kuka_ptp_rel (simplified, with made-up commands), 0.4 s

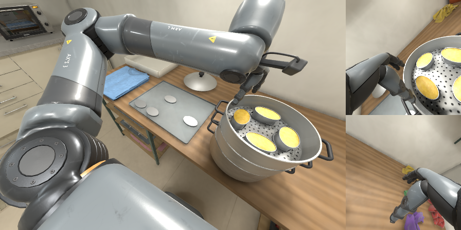R joints 81 138 -63 116 -77 71 -152, 400 -441 309, 1 0 -100, 90 -43 1, 96, tips 17 -13 122, 29 106 123, 6 107 125, -18 107 121. L joints 99 62 -71 128 76 -74 73, 497 -19 261, 2 -2 -100, -93 36 -2, 87, tips 17 5 124, 28 -98 125, 6 -99 124, -13 -40 67. Torso joints 571. Base. Camera 118 38 503, 57 32 -76, 49 -87 0

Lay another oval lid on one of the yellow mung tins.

L: PTP_REL {A1 -5.50, A2 3.38, A3 2.68, A4 -6.93, A5 8.07, A6 9.63, A7 -27.08}
L: GRIP(88.2)
